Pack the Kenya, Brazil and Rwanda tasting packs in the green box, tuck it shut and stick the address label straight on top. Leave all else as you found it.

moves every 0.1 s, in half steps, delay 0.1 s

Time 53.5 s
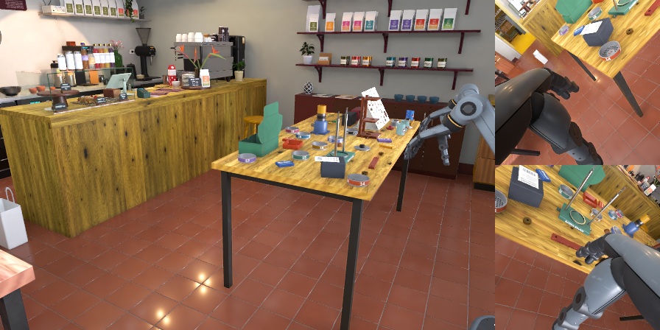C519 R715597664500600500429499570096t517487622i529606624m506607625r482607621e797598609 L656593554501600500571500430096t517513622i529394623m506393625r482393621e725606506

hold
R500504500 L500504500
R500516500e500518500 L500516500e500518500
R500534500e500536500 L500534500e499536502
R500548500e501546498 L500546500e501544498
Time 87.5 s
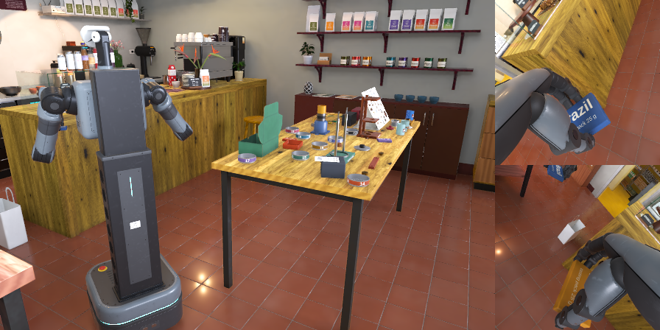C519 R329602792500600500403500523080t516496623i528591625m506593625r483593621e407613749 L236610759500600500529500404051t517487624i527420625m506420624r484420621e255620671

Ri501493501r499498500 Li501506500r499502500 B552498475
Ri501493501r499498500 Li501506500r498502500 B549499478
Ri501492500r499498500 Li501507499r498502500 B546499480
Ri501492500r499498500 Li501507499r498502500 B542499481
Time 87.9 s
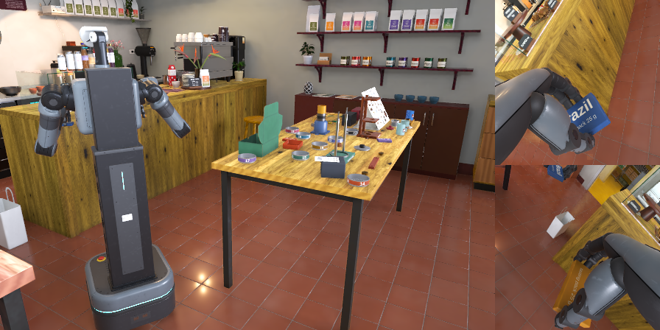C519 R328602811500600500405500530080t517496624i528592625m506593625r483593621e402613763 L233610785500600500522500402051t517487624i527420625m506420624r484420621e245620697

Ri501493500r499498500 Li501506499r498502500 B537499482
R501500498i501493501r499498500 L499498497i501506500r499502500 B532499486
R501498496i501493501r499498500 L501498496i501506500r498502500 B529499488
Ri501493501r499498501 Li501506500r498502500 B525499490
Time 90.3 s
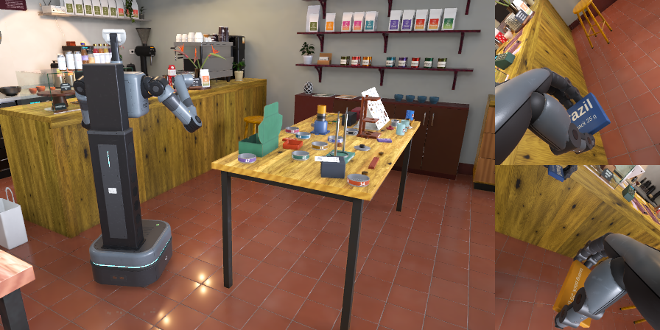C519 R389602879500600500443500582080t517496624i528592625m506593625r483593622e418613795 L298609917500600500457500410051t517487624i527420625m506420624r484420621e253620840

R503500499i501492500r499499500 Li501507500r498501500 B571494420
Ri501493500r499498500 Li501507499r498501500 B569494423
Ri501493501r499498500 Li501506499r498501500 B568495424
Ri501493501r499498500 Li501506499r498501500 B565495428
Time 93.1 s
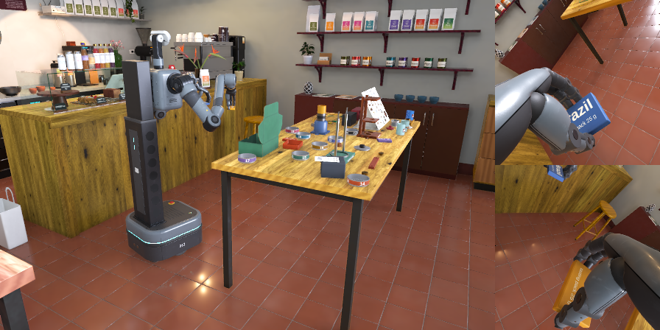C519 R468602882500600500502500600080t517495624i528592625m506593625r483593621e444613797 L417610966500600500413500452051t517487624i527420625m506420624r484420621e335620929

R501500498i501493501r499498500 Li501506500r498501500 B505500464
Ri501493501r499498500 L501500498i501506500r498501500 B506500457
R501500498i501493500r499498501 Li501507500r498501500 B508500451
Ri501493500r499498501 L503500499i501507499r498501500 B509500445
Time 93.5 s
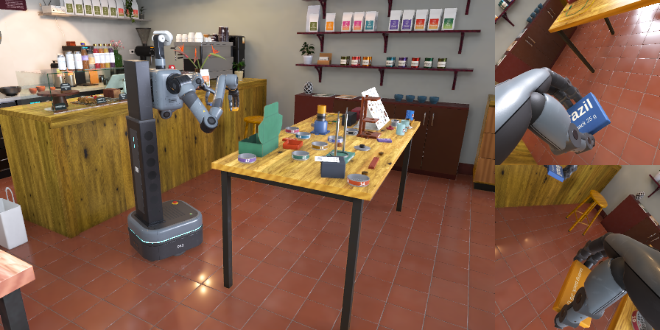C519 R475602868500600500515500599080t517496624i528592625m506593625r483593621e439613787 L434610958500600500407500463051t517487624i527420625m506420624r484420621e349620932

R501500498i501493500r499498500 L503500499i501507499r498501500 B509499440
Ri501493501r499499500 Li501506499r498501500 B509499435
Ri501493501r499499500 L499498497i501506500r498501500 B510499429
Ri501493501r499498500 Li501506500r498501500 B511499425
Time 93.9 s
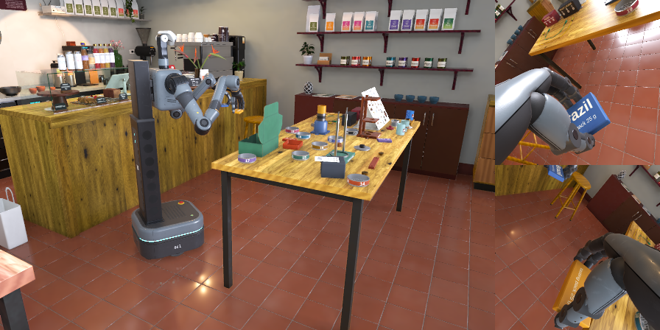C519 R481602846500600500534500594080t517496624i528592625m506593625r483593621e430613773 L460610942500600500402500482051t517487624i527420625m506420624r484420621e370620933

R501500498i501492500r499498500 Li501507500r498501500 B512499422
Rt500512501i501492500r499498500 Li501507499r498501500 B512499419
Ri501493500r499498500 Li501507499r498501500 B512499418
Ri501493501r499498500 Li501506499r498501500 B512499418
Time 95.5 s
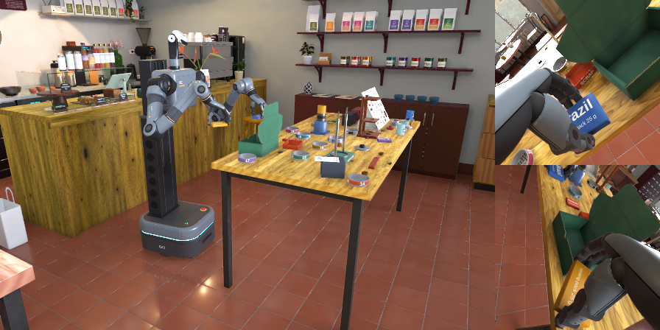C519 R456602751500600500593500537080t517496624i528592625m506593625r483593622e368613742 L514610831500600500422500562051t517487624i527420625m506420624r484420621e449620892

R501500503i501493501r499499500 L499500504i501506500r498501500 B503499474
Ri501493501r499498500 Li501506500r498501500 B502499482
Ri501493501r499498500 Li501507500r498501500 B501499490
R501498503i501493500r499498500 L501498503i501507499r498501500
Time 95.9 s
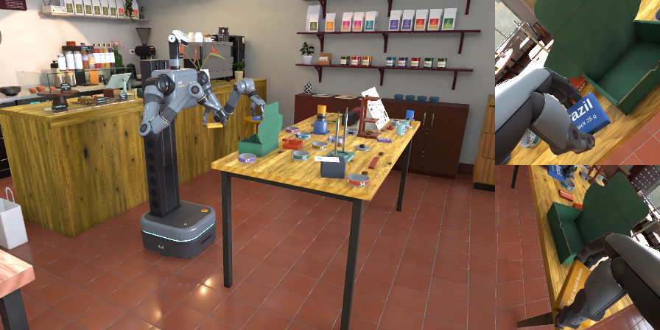C519 R452602746500600500595500532080t517496624i528592625m506593625r483593621e363613742 L514610823500600500425500566051t517487624i527420625m506420624r484420621e452620888

Ri501493500r499498500 Li501507499r498501500
Ri501493500r499498500 Li501506499r498501500
R500500500i501493501r499498500 Li501506500r498501500
Ri501493501r499498500 Li501506500r498501500
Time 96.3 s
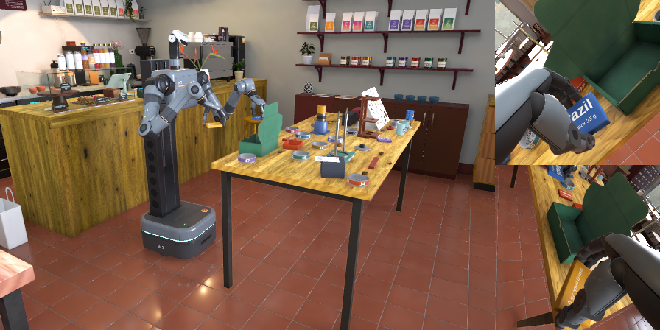C519 R452602747500600500595500531080t517496624i528592625m506593625r483593621e363613742 L514610823500600500425500567051t517487624i527420625m506420624r484420621e452620888

Ri501493501r499498500 Li501507500r498501500
Ri501493500r499498500 Li501507500r498501500
Ri501493500r499498500 Li501507499r498501500
Ri501493500r499498500 Li501507499r498501500
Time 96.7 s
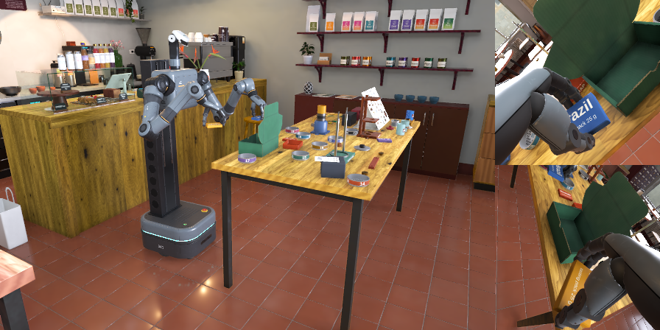C519 R452602747500600500595500531080t517496624i528592625m506593625r483593621e363613742 L514610823500600500426500567051t517487624i527420625m506420624r484420621e452620888

Ri501493501r499498500 Li501506499r498501500 B500500500
R514504493500496500500i501493501r499498501 L501504477500496500500i501506500r498501500
R534512481500492500500i501493501r499498501 L502512439500492500500i501506500r498501500
R557520468500488500500i501493500r499498500 L500520402500488500500i501507500r498501500
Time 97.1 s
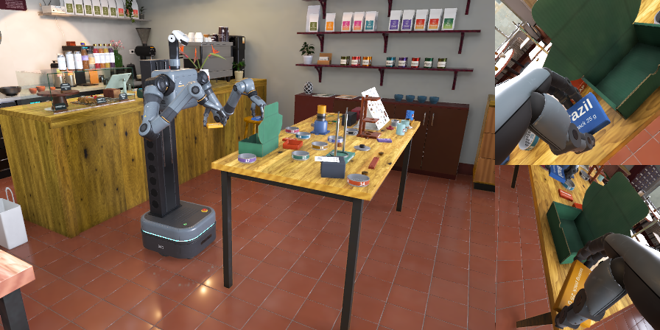C519 R455603745500600500594500534080t517496624i528592625m506593625r483593622e365612741 L514611817500600500424500565051t517487624i527420625m506420624r484420621e453619885

R576526457500484500500i501493500r499499500 L496524378500484500500i501507499r498501500e529478452
R586528453500480500500i501493500r499499500 L494524370500482500500i501507499r498501500e540468454
R588528453501480498500i501493501r499498500 L494526370498482499500i501506499r498501500e545460450
R578524458499482497500i501493501r499498500 L494536381498482499500i501506500r498501500e539460451
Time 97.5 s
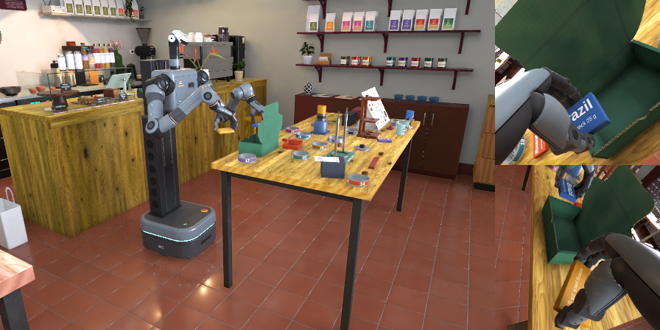C519 R472609735499600501589500546080t516496624i528592625m506593625r483593621e378607737 L513616790500600501416499555051t517487624i527420625m506420624r484420621e461613873

R564520465498486499500i501493501r499498500 L496550397498484499500i501506500r498501500e531464460
R540512479498490499500i501493500r499498500 L497562431498488499500i501507500r498501500e519478479
R517504492i501493500r499498500 L500566471i501507499r498501500e502500501
Ri501493500r499498500 L501568498i501507499r498501500
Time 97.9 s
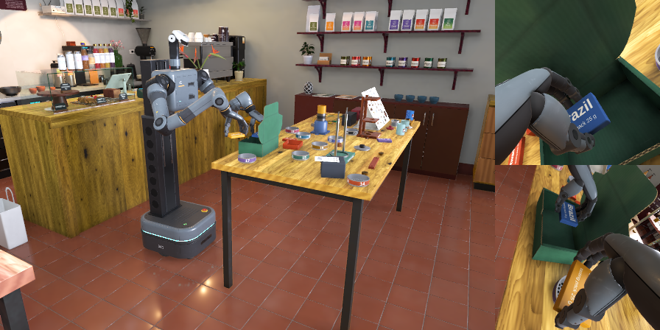C519 R482612730499600500585501553080t516496624i528592625m506593625r483593621e386603735 L512629774500600501412499547051t517487624i527420625m506420624r484420621e465608868

Ri501493501r499498500 L499568504i501506499r498501500
Ri501493501r499498500 L501562503i501506500r498501500
Ri501493501r499498500 L500558500i501506500r498501500
Ri501493500r499498500 L500546500i501507500r498501500
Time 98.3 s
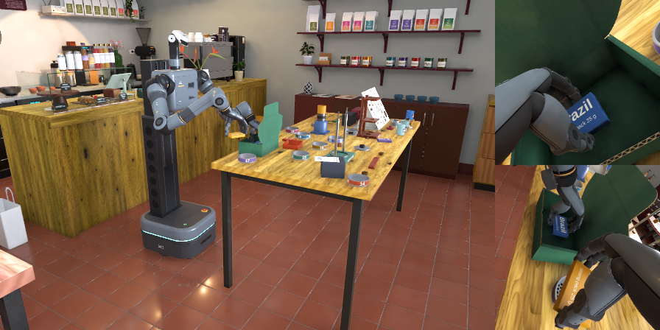C519 R482612730500600500585500553080t516496624i528592625m506593625r483593621e386603735 L512642775500600500412500547051t517487624i527420625m506420624r484420621e462611870

Ri501493500r499498500 L500530500i501506500r499501500
Ri501493500r499498500 L500514500t500494500i501503500m500502500r499501500
Ri501493501r499498500 Lt500501500i500499500m500499500r500499500
Ri501493501r499498501
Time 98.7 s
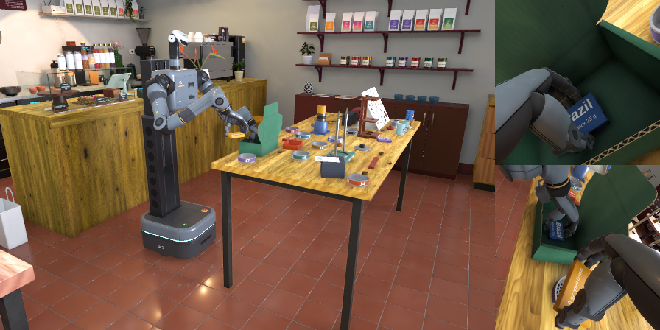C519 R482612730500600500585500553080t516496624i528592625m506593625r483593621e386603735 L512647775500600500412500547053t517489624i527419625m506419624r484419621e461612870

Ri501493501r499498501 Lt500501500i500498500m500498500r500498500
Ri502493500r499498500 Lt500502500i500498500m500498500r500497500
Ri502493500r499499500 Lt500503500i500496500m500497500r500496500
Rt501512502i502493500r499499500 Lt500507500i501494500m500494500r499493500
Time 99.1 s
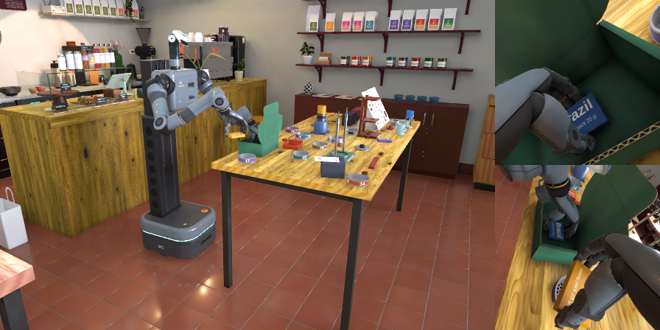C519 R482612730500600500585500553080t516496624i528592625m506593625r483593621e386603735 L512647775500600500412500547057t517490624i527417625m506417624r484417621e461612870

Ri502493501r499498500 Lt500505500
Ri502493501r499498500
Ri502493501r499498500 Lr500499500
Ri502493501r499498500
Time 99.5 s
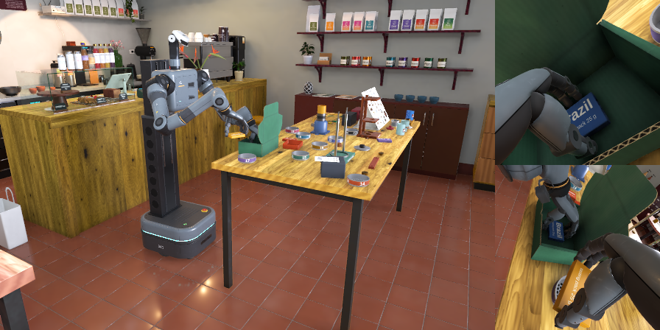C519 R482612730500600500585500553080t517496624i528592625m506593625r483593621e386603735 L512647775500600500412500547067t517495624i527412625m506412624r484411621e461612870

Ri502493501r499498500
Ri502493501r499498500
Ri502493500r499498500
Ri502493500r499498500
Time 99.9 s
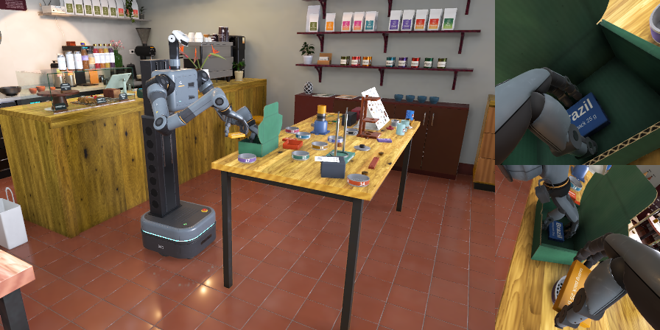C519 R482612730500600500585500553080t517496624i528592625m506593625r483593621e386603735 L512647775500600500412500547067t517495624i527412625m506412624r484411621e461612870

Ri502493500r499498500 L500492500
Ri502493501r499498500 L500478500
Ri502493501r499498500 L499454502
Ri502493501r499498500 L499430502
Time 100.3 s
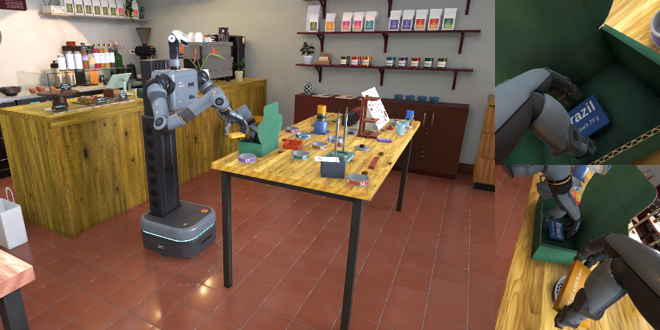C519 R482612730500600500585500553080t517496624i528592625m506593625r483593621e386603735 L512640775500600500412500547067t517495624i527412625m506412624r484411621e462611870

R512502518500494500500t500512502i502493500r499498500 L498416499e521480490
R529508543500486500500i502493500r499498501 L498412499t500501500i500498500m500498501r500499500e523476486
R548514570500478500500i502493500r499498501 L504422524t500507500i501493500m500492501r499493500e518484505
R559518584500472500500i502493501r499498500 L509438563500502500500t500512500i501488500m500487500r499489500
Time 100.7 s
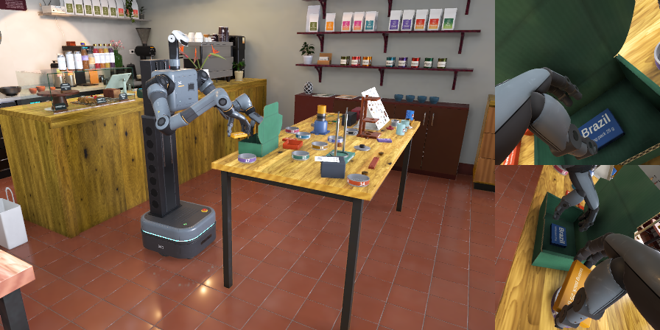C519 R487614738500600500580500561080t517496624i528592625m506593625r483593622e391603737 L512624776500600500412500547071t517497624i528409625m506409625r484410621e466607869

R563516594500470500500i502493501r499499500 L516458596500504500500t500516498i501488499m500484499r499487500
R562514598501470498500i502493501r499499500 L524470614499506502500i501492499
R561514597501470498500i502493500r499498500 L533482617i501494498r499493500
R562514595498470499500i502493500r499498500 L543488614502504501500r500495500
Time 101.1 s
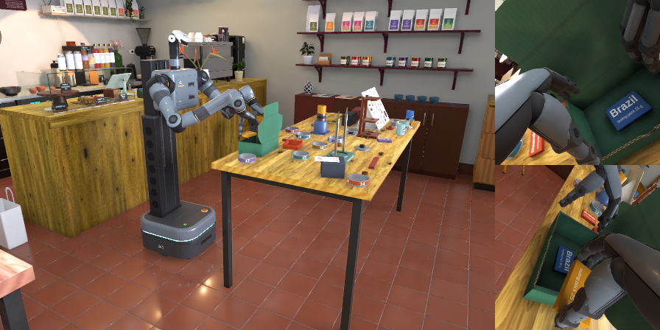C519 R501617759500600500564500577080t517496624i528592625m506593625r483593621e405600743 L518617799500600499413500550096t517512622i529396624m506394624r482396621e466610885

R555524588498472499500i502493500r499498500 L557494607502506501500m500499500
R546538576501472498500i502493501r499498500 L572496598500506500500
R531554551501480498500i502493501r499498500 L589498582500504500500
R512564522501492498500i502493501r499498500 L603498562502504501500
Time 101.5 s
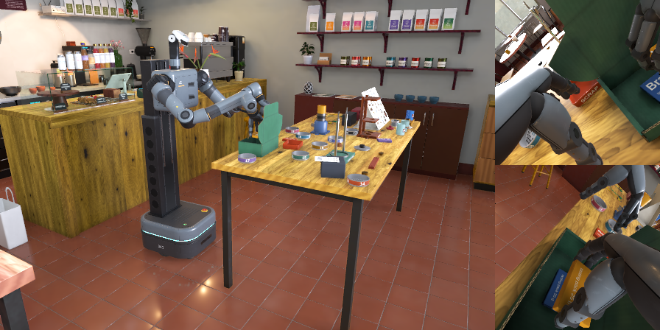C519 R511625775500600500548501588080t517496624i528592625m506593625r483593621e416596752 L533616820500600499416500554096t517513622i529398625m506393624r482393621e466609898

R501570503i502493501r499498500 L611496542500504500500
R498566496i502493500r499498500 L615494525501504498500
R499552497i502493500r499498500 L607492515501504498500
R500534500t500511501i502493500r499498500 L590490509
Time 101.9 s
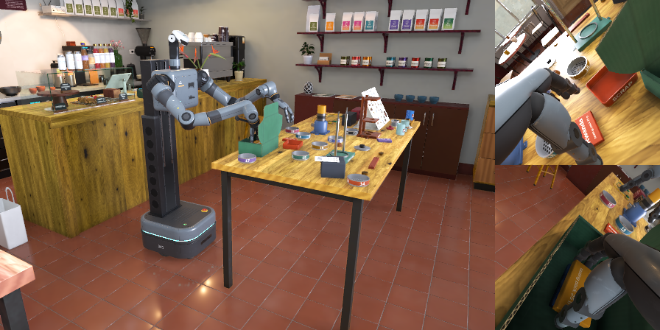C519 R511640775500600500547500588080t517496624i528592625m506593625r483593621e415600754 L559615827499600500418499557096t517513622i529398625m506393624r482393621e475599895

R499516502t500505501i501497501m500498500r499499500 L557494501498502499500
Rt500499500i500500501m500501500r500501500 L523496498
R498498499i500501500
Rt500499500i500502500m500502500r500502500
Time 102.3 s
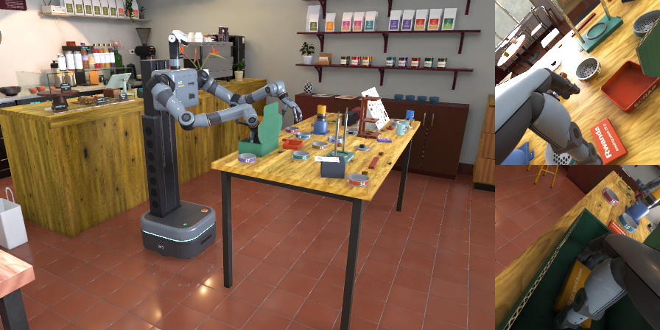C519 R511641775500600500547500588083t516493623i528593625m506594625r483594621e414600754 L564615827499600500418500558096t517513622i529398625m506393624r482393621e479595892

Rt500499500i500502500m500502500r500503500
Rt500498500i500503500m500504500r500504500
Rt500496499i501507500m500508500r499507500
Rt501498499
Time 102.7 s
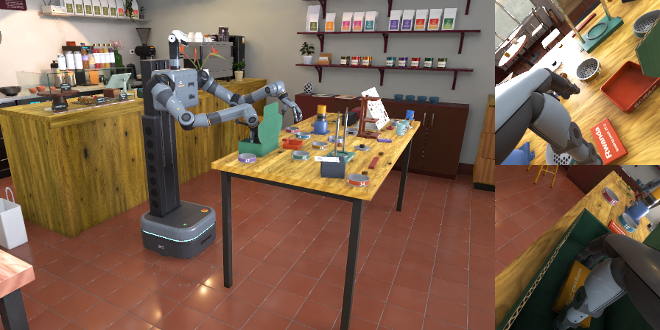C519 R511641775500600500547500588090t516491623i528598625m506598625r483598621e415600754 L564615827500600500418500557096t517513622i529398625m506393624r482393621e479595892

Rt501500500
Ri500501500
hold
hold
R500480500 L499540502
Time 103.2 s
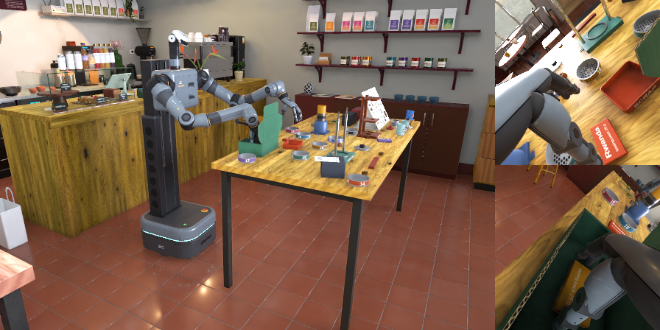C519 R511641775500600500547500588095t517491623i529602625m506603625r482602621e415600754 L565615827500600500418500557096t517513622i529398625m506393624r482393621e479595892

R500454500 L501578503
R502426501 L499598504
R499414502 L499590504
R498440499 L499582504
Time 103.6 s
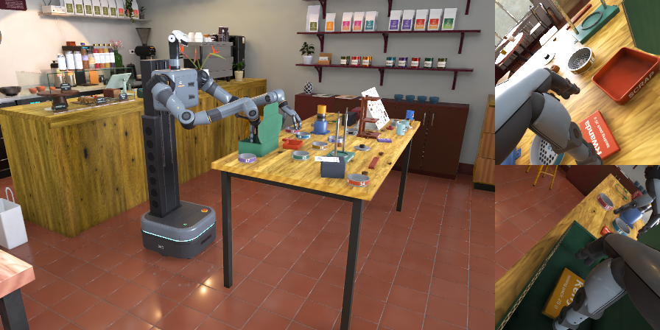C519 R511627776500600500547500588095t517491623i529602625m506603625r482602621e416597752 L564633828499600500418500557096t517513622i529398625m506393624r482393621e474601893

R500478500 L499570502501500498500
R500500500 L500558500
L500548500
L500534500
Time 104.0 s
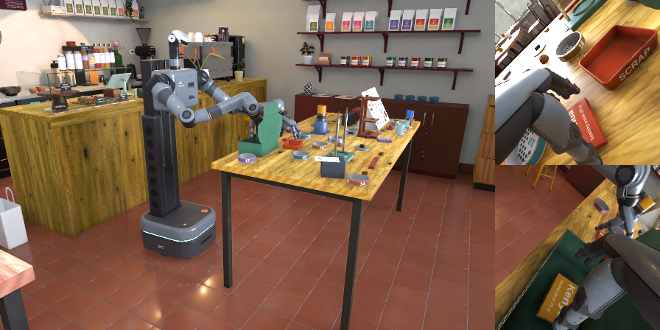C519 R511624775500600500547500588095t517491623i529602625m506603625r482602621e416596752 L564647828500600500418500557096t517513622i529398625m506393624r482393621e472604892

L500524500
L500512500
hold
L500504500
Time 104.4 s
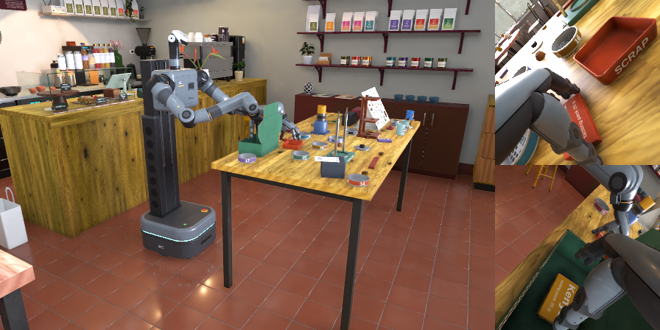C519 R511624776500600500547500588095t517491623i529602625m506603625r482602621e416596752 L564649828501600500418501557096t517513622i529398625m506393624r482393621e471605891

Lm500500501
R499498497498498499500t500505501i500498500m500498500r500498500 Lt500497501i500501500m500504501r500503500
R492484490496488495500t500511501i499492500m500492500r501492500 Lt500495501i500503500m500506500r500505500
R484468480492474490500t500514501i499489500m500488500r501488500 L499502502i500503499m500505500
R478454469488462485500t500511500i499490500m500488500r501489500 Lt500497501i500501499m500506500r500504500
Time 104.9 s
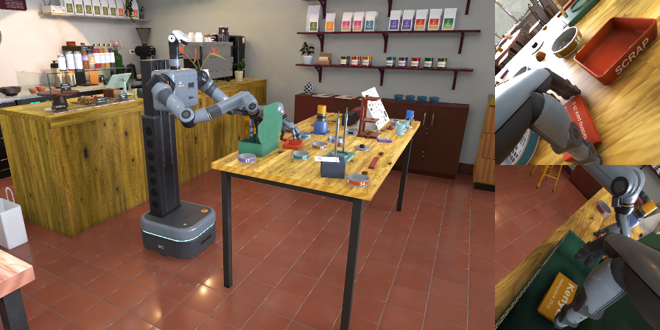C519 R509621773504600497539501592078t517501624i528594625m506596625r483595621e416595750 L564649828501600500418501557094t517509623i528402626m506397624r482397621e471605892

R472444458486454481500t500509500i499490500m500488500r501489500 L499502502t500493501m500506501r500504500
R472442451483450482500t499509500i499490500m500488500r501489500 Lt500492501i500503500r500504500
R475448448480450482500t499503500i499491500m500495500r500495500 Li500504500m500506501r500504500
R481452442477452485500t500502500i500497500m500495500r500495500 L500502500t500495500i500504500m500505500r500504500
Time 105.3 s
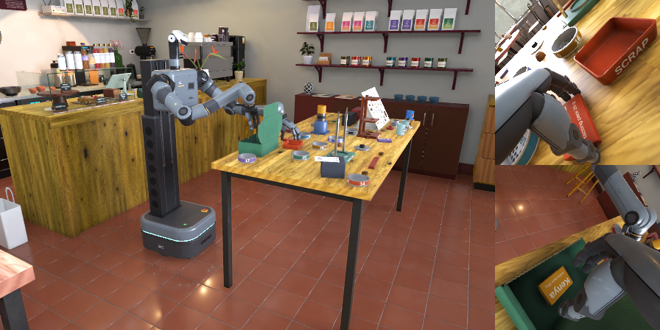C519 R504609763521597489505510599055t517511624i527582625m506582625r484582621e414590743 L564649828501600500418501557085t517504624i528404625m506400625r483402621e471605891

R485456440474452485500t500501500i500498500m500498500r500498500e496456466 Lt500501500i500499500m500505500r500504500
R488462435473452487500e491446458 Lm500505500r500504500
R491466430473454487500t500502500e486438455 L499500502m500506500r500499500
R501474426470456487500t500499500e491442466 L499494502r500499500
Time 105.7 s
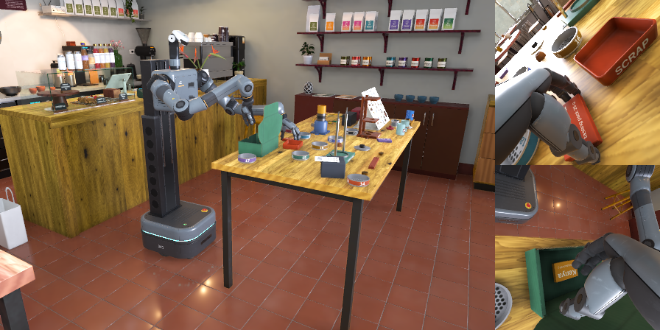C519 R502599746539590479469534589052t517512624i527580625m506580625r484580621e412579734 L564648828500600500418500557085t517505623i528403625m506405624r483405621e471605891

R512484431469458489500t500503499i500497499m500498499 L499484502t500499500m500506500
R522496445469464492500t500500499i500500499m500500499 L500462500t500494501i500502500m500500501
R525502462476472494500t500502500i500498500m500499500 L500438500t500489502i500504501m500501500
R516504482486484496500i500501500m500501500 L498418499t501484502i500507501m500502500r500501500e518478512
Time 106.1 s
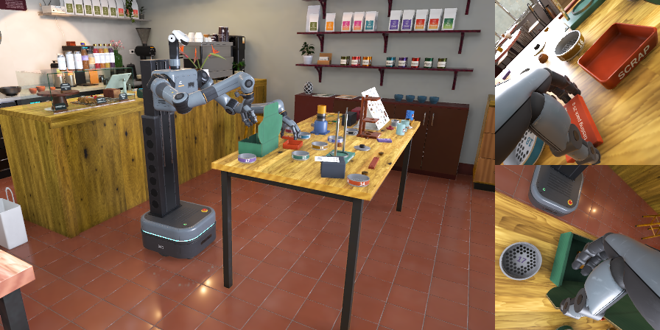C519 R507598735550582473452552571050t517513624i526579625m506579624r484580621e414571732 L564639828500600500418500557081t517502624i528404625m506405625r483404621e472603892

R506502494t500501500 L497412501m500505500
Ri500501500m500501500 L499440502t500488501i500507501m500506500
Lr500502500
L500500500
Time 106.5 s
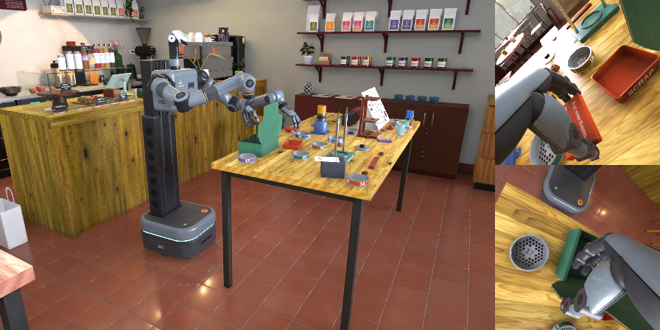C519 R507598735551582473452553570049t517514624i527580625m506580624r484580621e414571733 L564629828500600500418500557080t516501624i528405625m506405625r483404621e475600894

hold
L496498499500502500500
L469490499500514500500
L442482498500530500500
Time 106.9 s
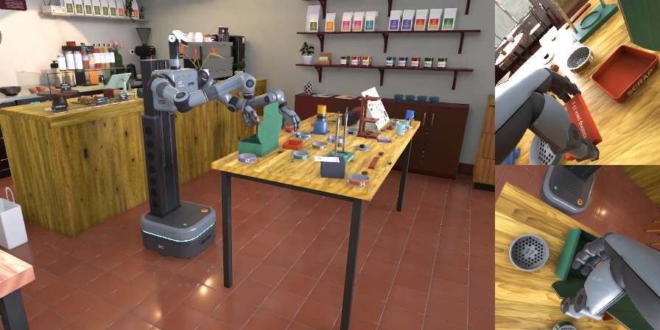C519 R507599735551582473452553570050t517514624i527580625m506580624r484580621e414571733 L562628828500600500421500561080t516501624i528405625m506405625r483405621e474601895

L419478492500542500500
L404478485500548500500
L400478473502550501500
R498500499 L405480459502552501500
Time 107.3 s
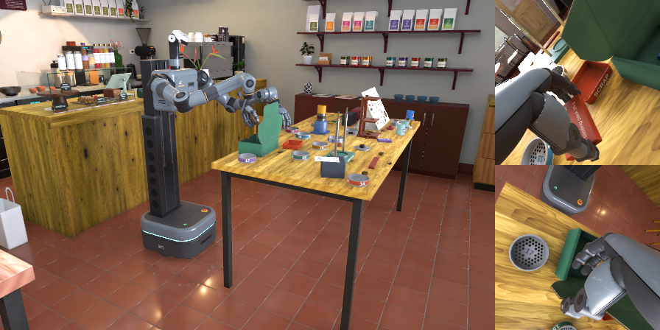C519 R507599735551582473452553570050t517514624i527580625m506580624r484580621e414571733 L543623825501600500445501583080t516501624i528405625m506405625r483405621e470603903

L412482445501552503500
L422482432501552503500
L430484421502552501500
R500500500 L437488413502552501500
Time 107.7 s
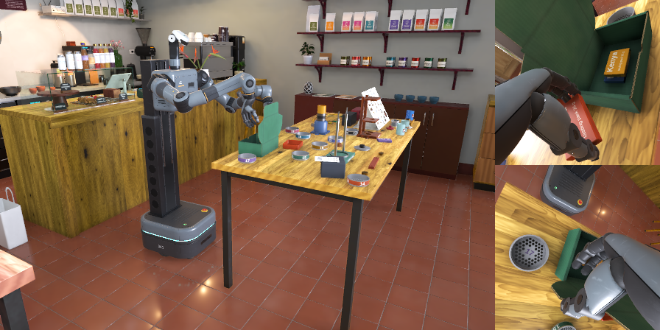C519 R507599735551582473452553570050t517514624i527580625m506580624r484580621e414571733 L526620811500600500480500598080t516501624i528405625m506405625r483405621e472602899

L445494409499552502500
L453498407499550502500
L461502403500550500500
L468510403500550500500
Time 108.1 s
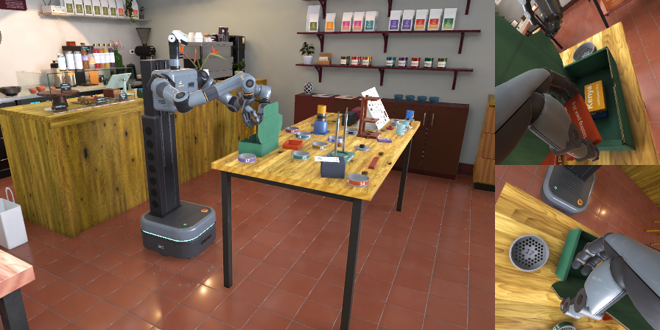C519 R507599735551582473452553570050t517514624i527580625m506580624r484580621e414571733 L515619791500600500519500598080t516501624i528405625m506405625r483405621e477597884

L475526410500548500500
L482540426500542500500
L490554457500526500500
L499562487
